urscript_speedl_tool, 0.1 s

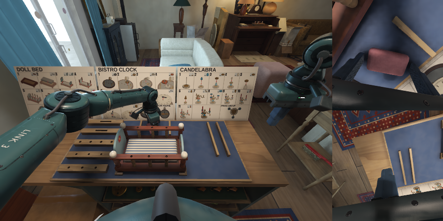R 332 295 286, 0 100 0, -100 0 2, 0. L -73 529 470, 0 100 0, -43 0 90, 92. Base. Head 0 41. Camera 560, 0 66 75, 100 0 0

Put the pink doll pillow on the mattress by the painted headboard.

speedl(in_tool([0.000, 0.000, 0.000, 0.00, 0.00, 0.00]), a=5) # right
rq_move(255) # right
speedl(in_tool([-0.001, 0.000, 0.009, 0.00, 0.00, 0.00]), a=5) # left
rq_move(42) # left
set_base([0.000, 0.000, 0.00])
set_head([0.00, 0.00])
